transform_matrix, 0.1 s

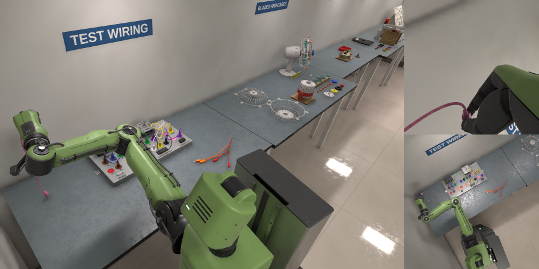R 341 -660 399, -25 -84 -49, 22 -54 81, 1, tips 15 34 124, 16 55 125, 6 45 63, -10 43 56. Base. Camera 327 235 957, -49 -63 -61, -82 56 9
matrix: 0.943 0.222 -0.249 0.341 -0.094 -0.540 -0.837 -0.660 -0.320 0.812 -0.488 0.399; gripper: 0.001; thumb: 0.015 0.034 0.124; index: 0.016 0.055 0.125; middle: 0.006 0.045 0.063; ring: -0.010 0.043 0.056
base: 0.000 0.000 0.000

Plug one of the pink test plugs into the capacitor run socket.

matrix: 0.980 0.194 -0.044 0.365 0.046 -0.435 -0.899 -0.614 -0.194 0.879 -0.435 0.410; gripper: 0.000; thumb: 0.020 0.061 0.112; index: 0.021 0.029 0.112
